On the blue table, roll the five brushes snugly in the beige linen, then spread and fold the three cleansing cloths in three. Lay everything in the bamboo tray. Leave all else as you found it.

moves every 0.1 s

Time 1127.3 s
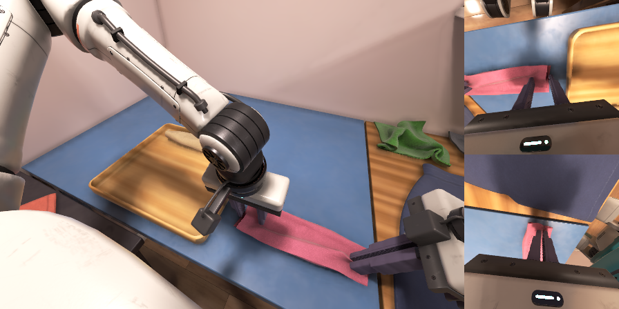C542 R558598281469594515458500409006e624530212 L512599306515596521409505542034e441502323 E532542

hold
R500500500 L500502500500500499493
hold
hold
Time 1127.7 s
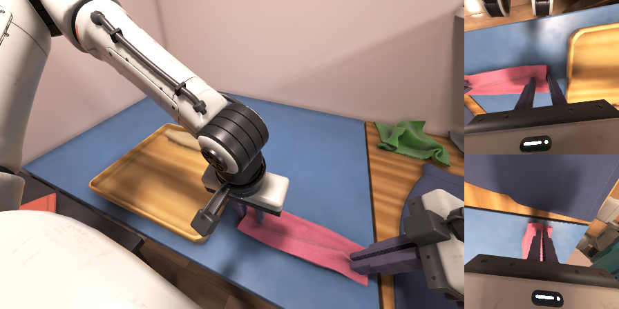C542 R558598281469594515458500409006e624530212 L512599306516596522409506542026e441502323 E532542

L500502500499500500504
L500502500499500500493
hold
hold
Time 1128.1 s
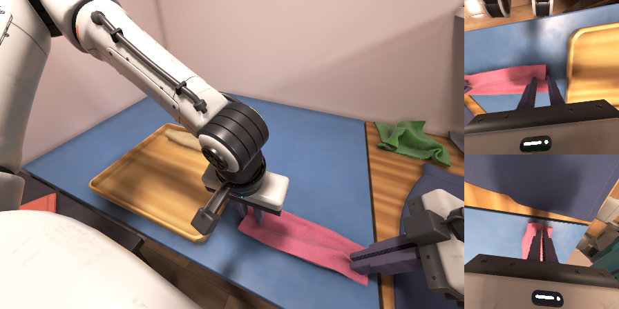C542 R558598281469594515458500409006e624530212 L512599306516596521409506542025e441502324 E532542

L500502500500500500493
L500502499500500500493
hold
L500502500500500500493
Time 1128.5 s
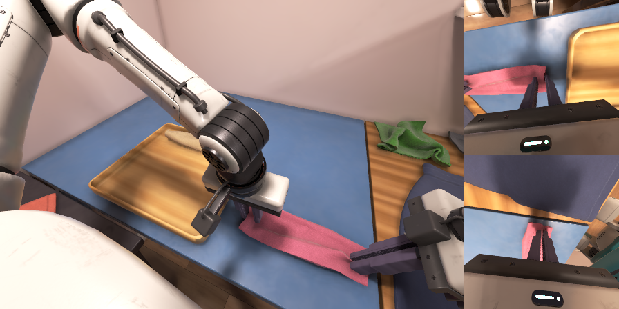C542 R558598281469594515458500409006e624530212 L512599306516596521409506542020e441502323 E532542

hold
L500502500500500500495
hold
hold
hold
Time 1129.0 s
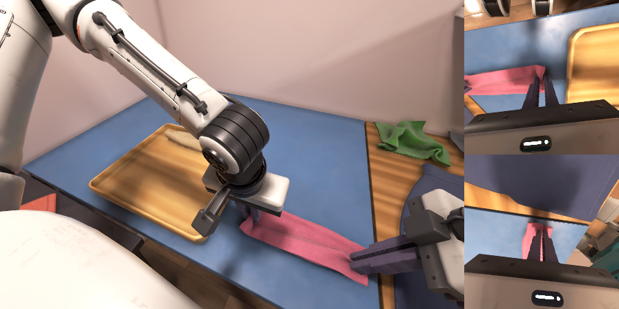C542 R558598281469594515458500409006e624530212 L512599306516596522409506542008e442502323 E532542

L500501499499500500504
L499502500499500500504
hold
hold
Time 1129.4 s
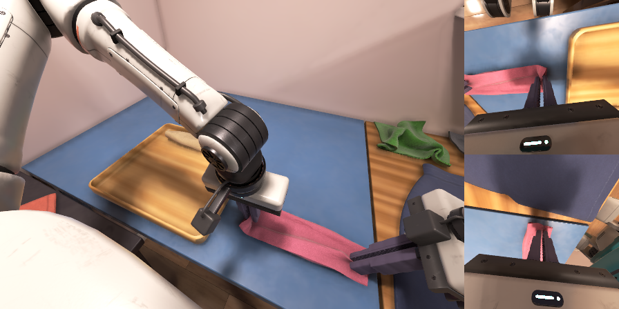C542 R558598281469594515458500409006e624530212 L512599306516596521409506542008e441503324 E532542

hold
L499501500500500501504
hold
hold
hold
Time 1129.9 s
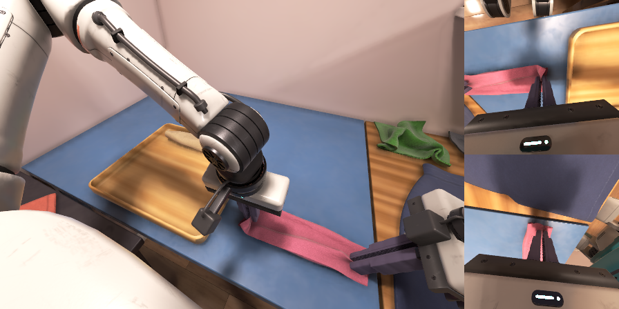C542 R558598281469594515458500409006e624530212 L512599306516596521409506542006e441502324 E532542

R500498500 L499499500
R500495500 L499496500
R500491500 L500491500
R500488500 L500488500
